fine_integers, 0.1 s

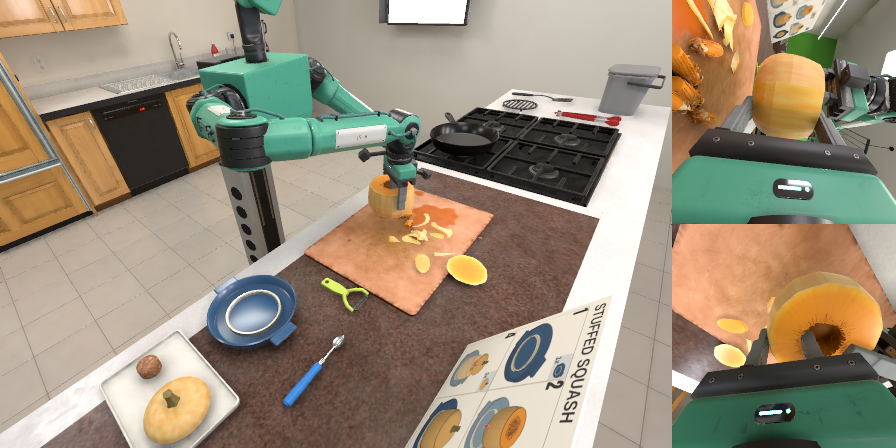R 627 -139 131, 2 -1 -100, -70 71 -2, 42. L 584 -68 118, 24 -97 -2, 1 -2 100, 85. Base. Camera 905 -860 618, -45 67 -59, 85 52 -6
62741,-13934,13116,-11912,28963,-302,4249,58383,-6843,11751,15809,1976,1856,8480,0,0,0

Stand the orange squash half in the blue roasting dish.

62716,-13960,13353,-11854,29075,93,3282,58293,-6908,12005,15503,1899,1998,6033,9,12,4
